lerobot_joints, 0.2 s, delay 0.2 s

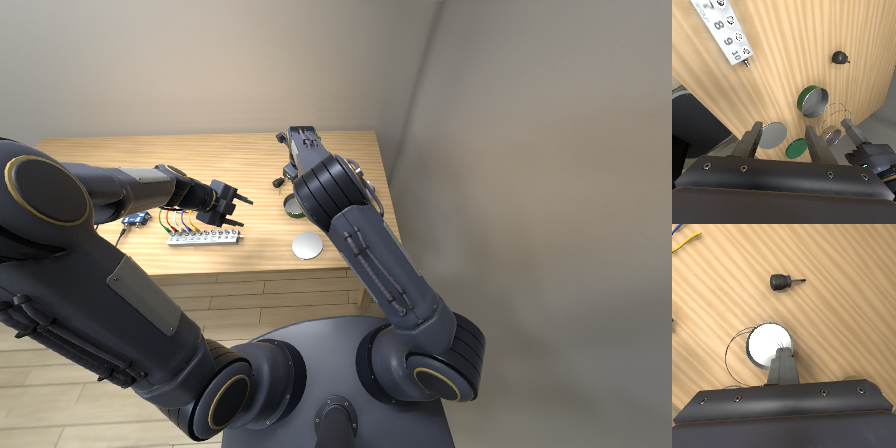R joints -47 69 -49 61 35 51 140, 638 56 141, 31 15 -94, 69 -71 11, 0. L joints -27 24 -45 108 37 42 15, 483 220 178, 31 -38 -87, 75 -46 47, 60. Torso joints 515. Camera 45 -6 717, 56 -7 -82, -11 -99 0
{"right_j1.pos": -46.6, "right_j2.pos": 69.1, "right_j3.pos": -48.5, "right_j4.pos": 61.2, "right_j5.pos": 35.0, "right_j6.pos": 51.1, "right_j7.pos": 140.2, "right_grip.pos": 0, "left_j1.pos": -26.8, "left_j2.pos": 23.6, "left_j3.pos": -45.3, "left_j4.pos": 108.4, "left_j5.pos": 36.8, "left_j6.pos": 42.5, "left_j7.pos": 14.6, "left_grip.pos": 55, "t1.pos": 514.8}

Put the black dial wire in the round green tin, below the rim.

{"right_j1.pos": -46.5, "right_j2.pos": 70.6, "right_j3.pos": -49.6, "right_j4.pos": 58.7, "right_j5.pos": 33.8, "right_j6.pos": 52.3, "right_j7.pos": 141.2, "right_grip.pos": 0, "left_j1.pos": -26.8, "left_j2.pos": 23.6, "left_j3.pos": -45.3, "left_j4.pos": 108.4, "left_j5.pos": 36.8, "left_j6.pos": 42.5, "left_j7.pos": 14.6, "left_grip.pos": 55, "t1.pos": 514.8}
